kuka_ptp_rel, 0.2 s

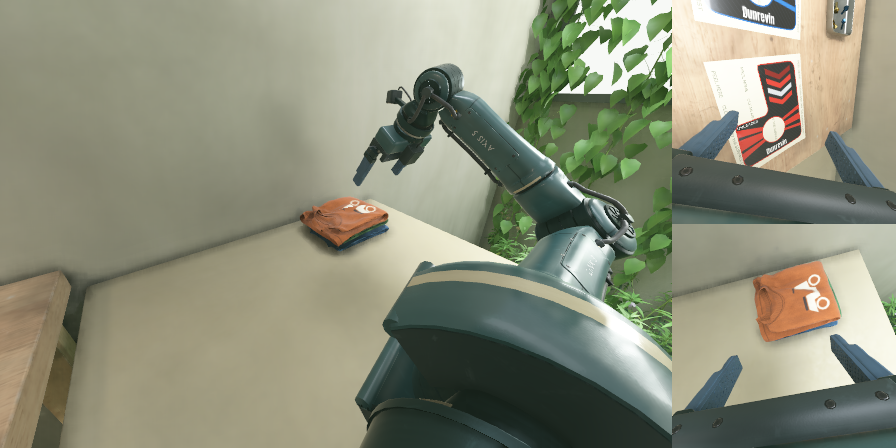R joints 99 109 -60 106 -93 94 15, 313 -595 236, 53 -21 -82, -35 -94 2, 108. L joints 104 72 -78 127 85 -79 -69, 445 250 192, 60 -17 -78, 61 -54 58, 106. Torso joints 270. Base. Head -56 28. Camera 80 -76 407, 49 -73 -47, -83 -56 0

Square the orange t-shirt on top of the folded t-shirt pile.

R: PTP_REL {A1 0.51, A2 2.01, A3 0.58, A4 2.04, A5 1.29, A6 0.34, A7 0.13}
R: GRIP(109.8)
L: GRIP(109.7)
